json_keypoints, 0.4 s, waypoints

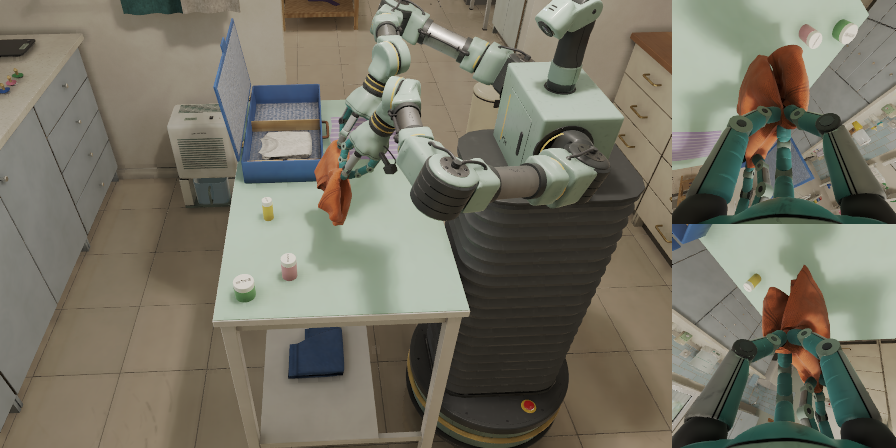R 510 -62 1110, 47 13 -88, -49 86 -14, 7, tips 0 -5 148, 8 8 149, -15 10 145. L 509 66 1109, 46 -12 -88, 49 86 14, 7, tips 0 8 147, 6 -8 148, -14 -8 146. Base. Camera 573 1094 1855, -3 -75 -66, -100 4 -1
{"right": {"points": [454.0, -77.3, 1215.5, 516.5, -73.4, 1112.3, 503.3, -50.6, 1108.6], "thumb": [0.0, -4.7, 147.6], "index": [8.4, 7.8, 148.6], "middle": [-14.7, 9.9, 145.2]}, "left": {"points": [453.6, 81.4, 1214.6, 515.8, 78.0, 1111.2, 502.6, 55.0, 1107.5], "thumb": [0.0, 8.3, 147.4], "index": [6.1, -7.7, 147.7], "middle": [-13.7, -8.3, 146.0]}, "base": [0.0, 0.0, 0.000]}

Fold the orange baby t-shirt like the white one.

{"right": {"points": [453.9, -77.7, 1214.9, 514.8, -71.1, 1111.2, 504.9, -53.9, 1108.5], "thumb": [0.0, 6.0, 141.9], "index": [-4.4, -3.1, 140.2], "middle": [-8.2, 4.5, 141.6]}, "left": {"points": [453.2, 81.5, 1214.5, 513.8, 75.4, 1110.6, 503.9, 58.2, 1107.8], "thumb": [0.0, -0.7, 142.5], "index": [-5.4, 3.0, 139.8], "middle": [-5.5, -2.8, 141.6]}, "base": [-0.2, -0.2, 0.000]}
